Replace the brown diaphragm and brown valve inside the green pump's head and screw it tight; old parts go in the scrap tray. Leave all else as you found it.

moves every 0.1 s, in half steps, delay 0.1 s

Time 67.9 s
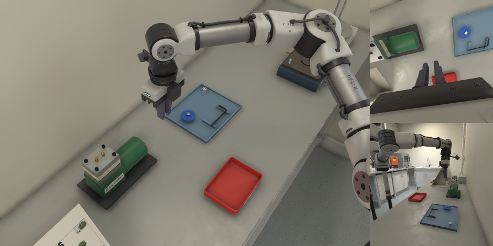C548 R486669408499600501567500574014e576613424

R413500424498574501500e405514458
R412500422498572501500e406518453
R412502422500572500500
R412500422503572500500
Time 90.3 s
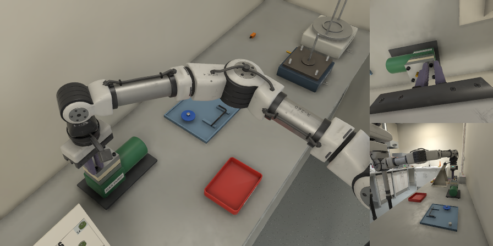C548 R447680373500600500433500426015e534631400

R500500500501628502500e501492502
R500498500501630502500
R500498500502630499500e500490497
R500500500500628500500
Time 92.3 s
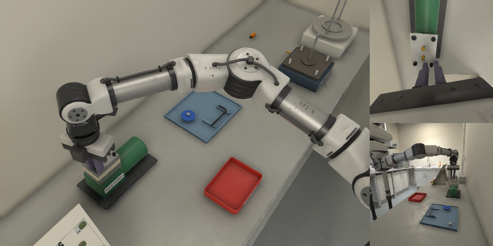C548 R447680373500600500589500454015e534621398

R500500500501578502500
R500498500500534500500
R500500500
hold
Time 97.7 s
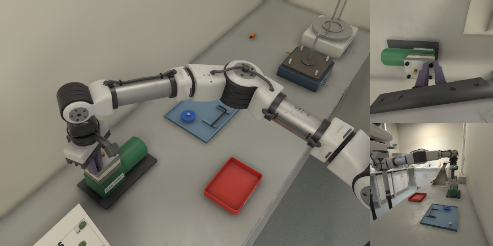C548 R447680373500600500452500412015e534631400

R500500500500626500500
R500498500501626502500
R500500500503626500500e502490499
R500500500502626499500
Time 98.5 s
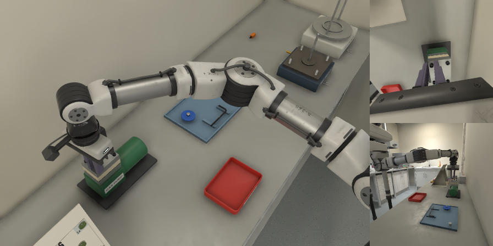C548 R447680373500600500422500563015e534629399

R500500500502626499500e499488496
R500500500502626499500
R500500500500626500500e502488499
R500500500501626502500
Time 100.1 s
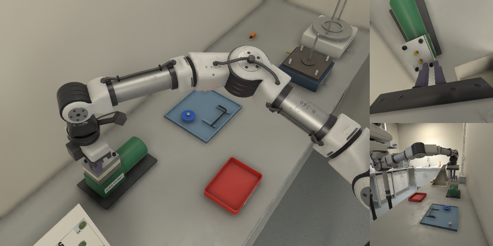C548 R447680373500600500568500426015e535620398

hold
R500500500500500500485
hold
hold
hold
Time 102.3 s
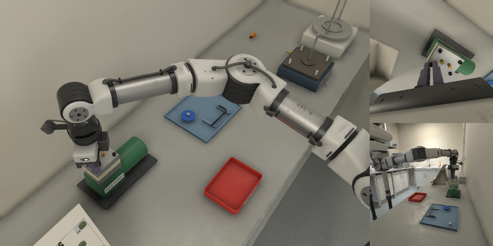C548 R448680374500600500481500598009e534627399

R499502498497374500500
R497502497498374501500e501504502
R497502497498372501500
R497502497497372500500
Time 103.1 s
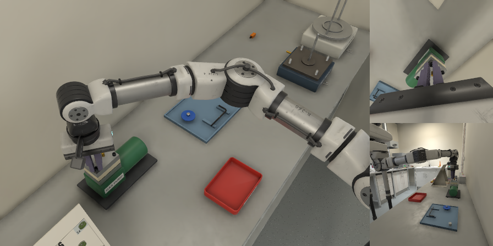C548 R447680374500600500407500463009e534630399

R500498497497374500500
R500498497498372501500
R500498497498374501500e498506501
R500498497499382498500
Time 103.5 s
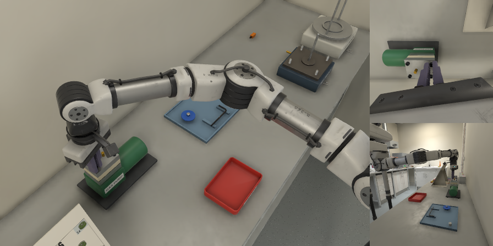C548 R447679373499600500469500405009e533631400

R502498499499422498500
hold
R500500500500494500500
hold
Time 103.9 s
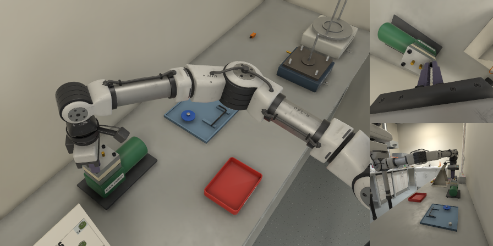C548 R447679373500600501514501401007e533632399

hold
R500500500498500501507
hold
hold
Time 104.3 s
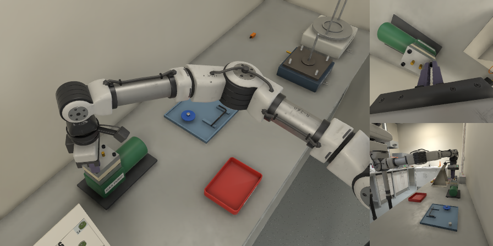C548 R447679373500600500514500401008e533632399

hold
hold
hold
R500498500500526500500e499490498
R500494500502570499500
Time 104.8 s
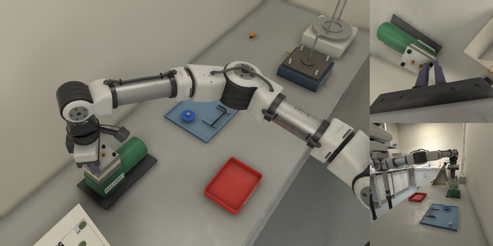C548 R447679373500600500514500401015e533632400

R500492500502606499500
R500494500500620500500e499492498
R498494501501622502500
R498492504503622500500e500486497
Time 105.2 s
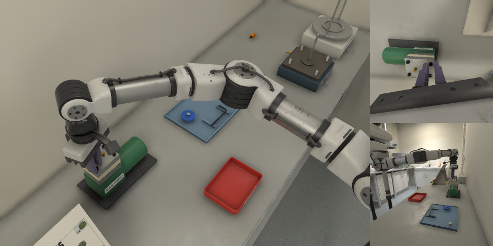C548 R447678373500600500454500411015e533630399

R495494504502622499500e497486493
R492496506500624500500
R491498508500624500500
R491500508503622500500e492496491
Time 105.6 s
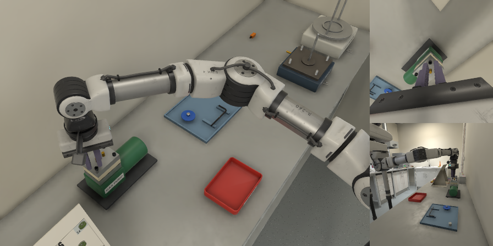C548 R447677374500600500403500476015e533628398

R488500507502622499500e493494488
R488500507501622502500e492492491
R489500509501622502500e494494492
R490500510502622499500e494494489
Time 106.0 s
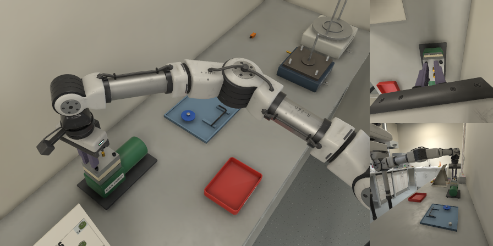C548 R444677376500600500418500557015e532627397

R489500509500622500500e491494489
R489500509501622502500e492492491
R489500509503622500500e493494488
R489500509500622500500e491500489
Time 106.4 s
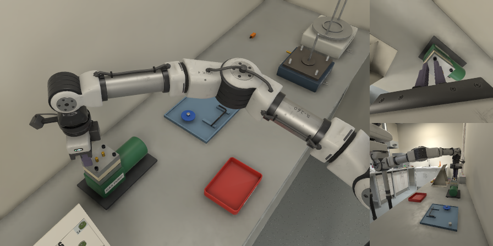C548 R442677377500600500489500599015e531626395

R491500508500622500500e495498491
R492504506500622500500e494498492
R494504505503622500500e497496493
R494506502503622500500e498496494
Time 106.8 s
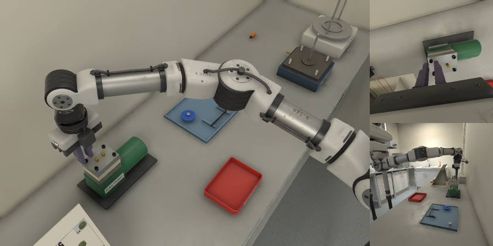C548 R440677379500600500567500574015e529625392

R498506501501622502500
R498508501500622500500
R501510502500622500500e500498500
R500510500502622499500e499494496
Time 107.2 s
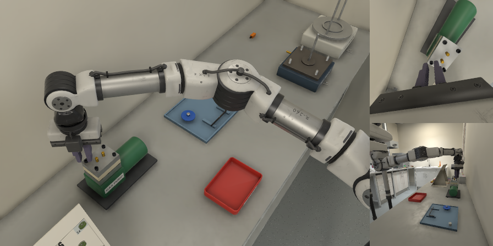C548 R440678379500600500600500499015e529625392

R500510500503622500500e506492501
R500510500501622502500e503496503
R500508500500596500500e500498500
R500504500500552500500
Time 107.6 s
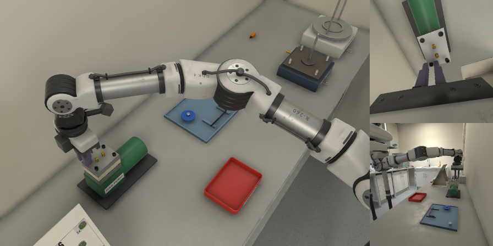C548 R440680379500600500566500425015e529624392

hold
hold
hold
hold
hold
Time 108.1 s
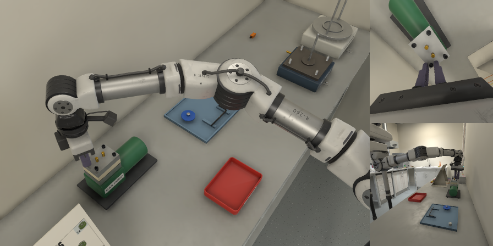C548 R440681379500600500547500412015e529624392

hold
R500500500500500500485
hold
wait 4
R500500500500474500500
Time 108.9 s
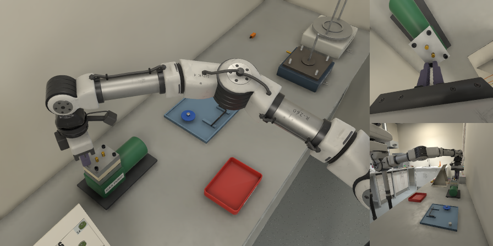C548 R440681379500600500547500412009e529624392

R500500500500426500500
R500498500499388498500e500508500
R500498500499374498500
R500498500497372500500e501504502
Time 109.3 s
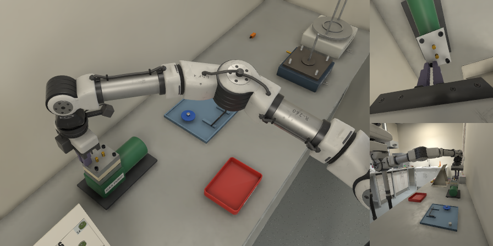C548 R440681379500600500579500439009e529625392

R498498501497372500500
R498498501497370500500e499504498
R498500501500370500500
R498500501498372501500
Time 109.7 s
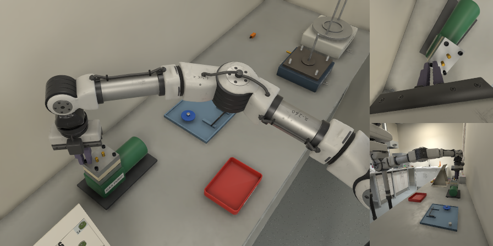C548 R440681379501600500597500524009e529627392

R498500501498372501500e500506503
R498500501498372501500
R498500501498372501500e498502501
R498500501497372500500
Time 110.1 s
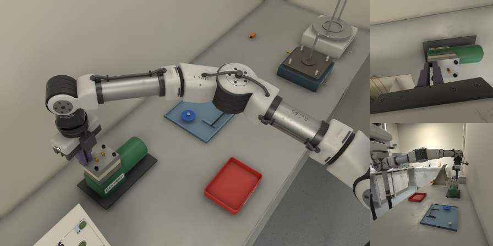C548 R440681380500600500543500590009e529628393

R497500500498370501500e500500500
R497500500498370501500
R497500500498372501500
R497500500498372501500e497504500
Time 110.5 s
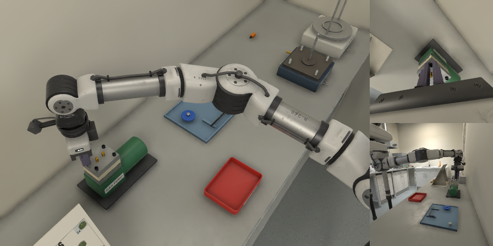C548 R440681380500600500456500590009e529629393

R499500498497372500500
R499500498498370501500
R499500498498370501500e498502501
R499500498497372500500
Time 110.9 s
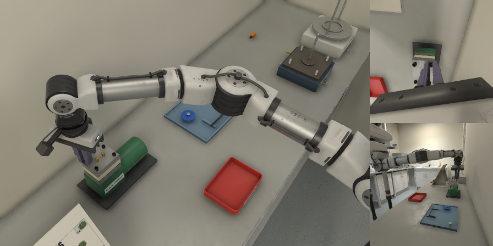C548 R440681380500600500403500523009e529630393

R499500498499372498500
R499500498497372500500e503504500
R500500500498370501500
R500500500498370501500
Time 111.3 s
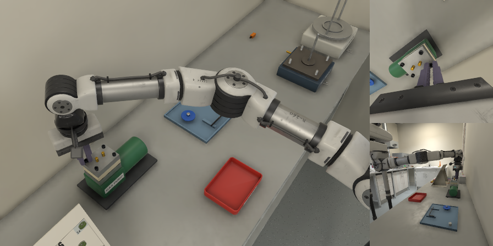C548 R440681380500600500421500439009e528631393

R500500500497370500500e500504500
R500500500499398498500
R500500500500446500500
hold
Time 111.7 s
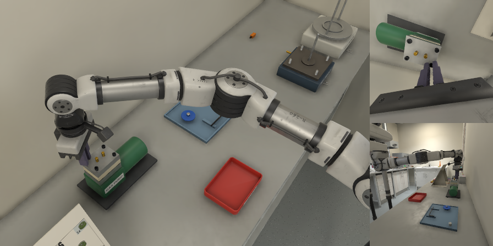C548 R439681380500600500494500400009e528631393

hold
hold
R500500500500500500510
R500500500500500500506
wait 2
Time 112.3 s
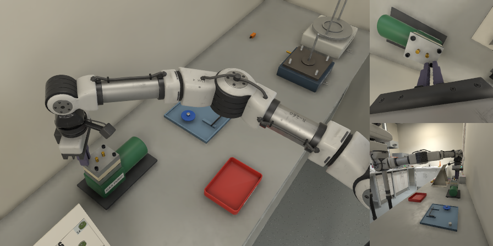C548 R439681380500600500501500400009e528632393

hold
hold
R500500500500526500500
R500500500500574500500e499492498
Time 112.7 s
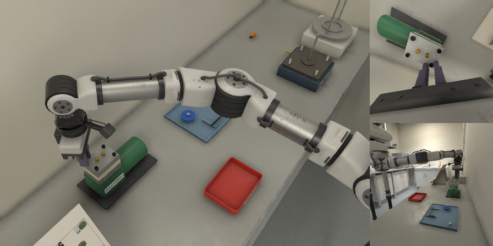C548 R439681380500600500501500400015e528632393

R500500500500612500500
R500498500503626500500
R500500500503630500500e500500500
R500500500503630500500
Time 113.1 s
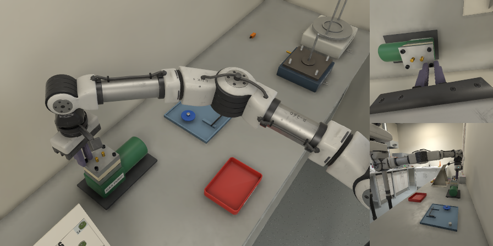C548 R440681380500600500440500420015e528631393

R500500500500630500500e503492500
R502500499500628500500
R500500500501628502500
R500500500503628500500e499496498
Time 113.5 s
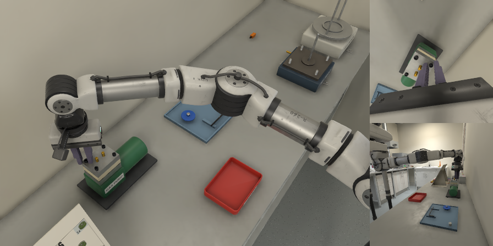C548 R440681380500600500400500497015e529630393

R500500500502630499500
R500498500500630500500e502488499
R500500500500630500500
R501500502503628500500
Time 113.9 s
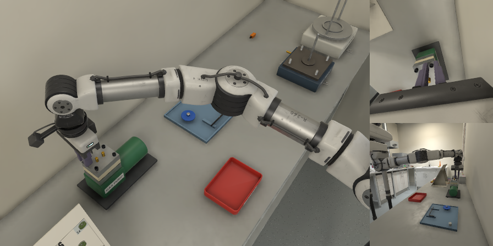C548 R440681379500600500435500576015e529629393

R499500498502628499500e499496496
R500500500500628500500
R500498500501630502500
R501502502503630500500e499492498
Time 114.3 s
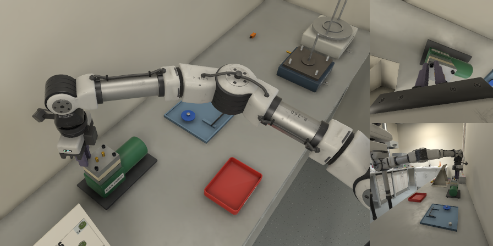C548 R439680380500600500518500598015e529628392

R500500500502630499500
R500500500500628500500
R500500500501628502500e500490500
R500500500503628500500
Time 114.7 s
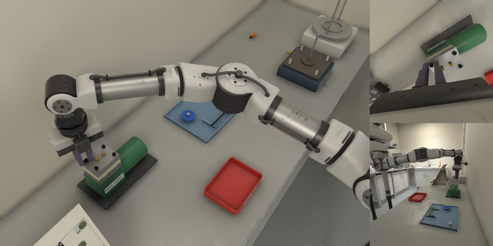C548 R440681380500600500588500547015e529627392

R500498500503630500500
R500500500500630500500e502494499
R498500501500630500500
R500498500501628502500e499488498
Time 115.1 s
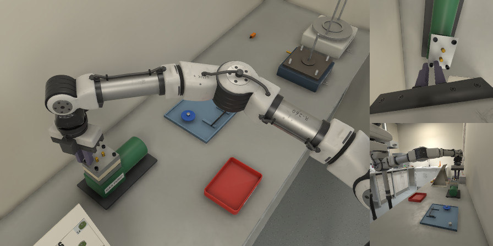C548 R440681380500600500592500460015e529626392

R500500500503602500500
R501500502500554500500
R500502500500516500500
R500500500500502500500
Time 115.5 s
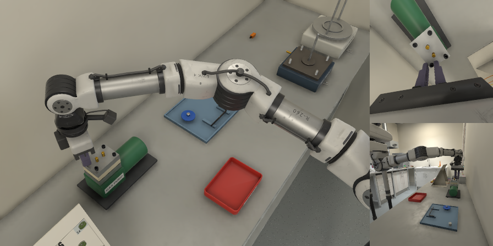C548 R440681380500600500547500411015e529624392

hold
R500500500500500500485
hold
R500500500
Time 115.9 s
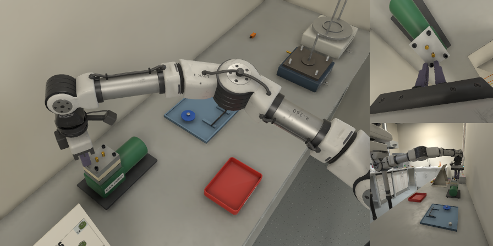C548 R440681380500600500546500411015e529624392

hold
R500500500500492500500
R500500500500450500500
R500500500498404501500e500504503
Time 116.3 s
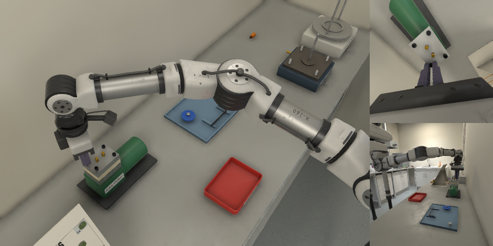C548 R440681380500600500547500412008e529624392

R500500500497376500500
R500500500497372500500e498506501
R500500500499372498500
R500500500500372500500e498504501
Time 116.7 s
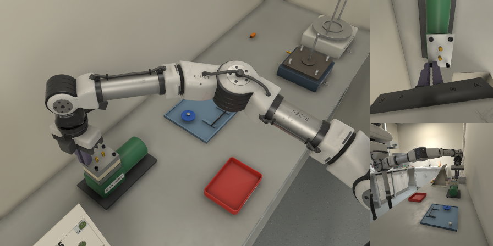C548 R440681380500600500595500468008e529626392

R498500501498370501500
R498500501497370500500e500504500
R498500501497372500500
R498500501500372500500
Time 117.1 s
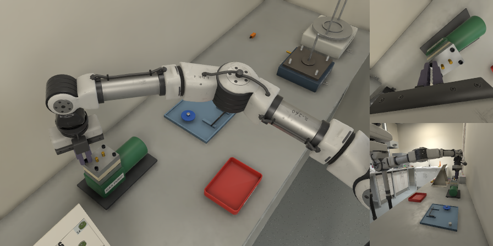C548 R440680380500600500584500554008e529627393

R498500501500372500500e500504500
R498500501498370501500
R498500501497370500500
R498500501497372500500e499504498
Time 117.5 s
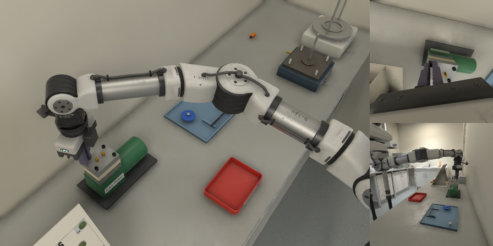C548 R440680380500600500511500599008e529628393

R499500498500372500500
R499500498498370501500
R499500498498370501500e503502503
R500500500497372500500
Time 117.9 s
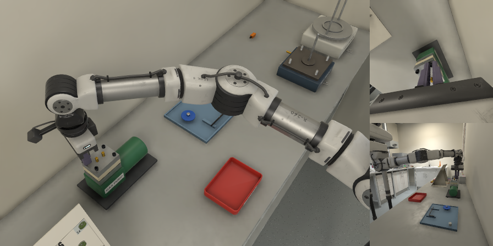C548 R440680380500600500430500571008e529630393

R500500500498372501500
R500500500497370500500e500504500
R499500498497370500500
R499500498500372500500
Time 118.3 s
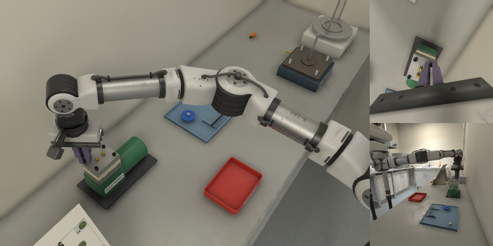C548 R440680380500600500401500490008e529630393

R500500500498372501500e498500501
R500500500497370500500
R500500500497370500500
R500500500500380500500e501502502
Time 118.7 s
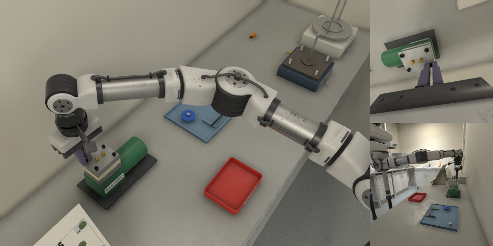C548 R440680380500600500446500416008e528631393

R500500500500422500500
R500500500500466500500
hold
hold
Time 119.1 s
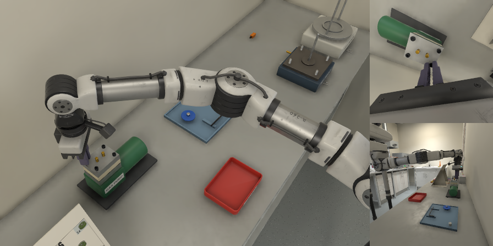C548 R440680380500600500500500400008e528631393

R500500500500502500510
R500500500500500500507
hold
hold
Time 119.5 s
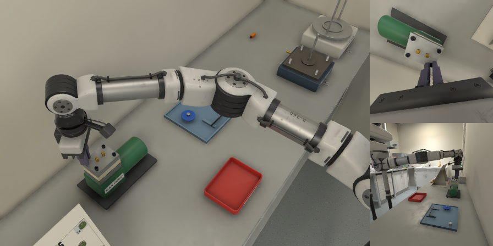C548 R440680380500600500500500400008e528631393

R500502500500510500500
R500502500500550500500
R500500500500596500500e499494498
R500500500500622500500
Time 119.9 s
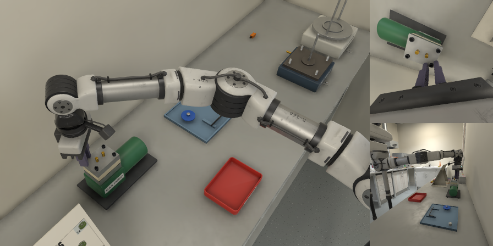C548 R440680380500600500488500401015e528632393

R500498500503628500500
R500500500503628500500e500498500
R500500500503630500500
R500500500500630500500e503492500
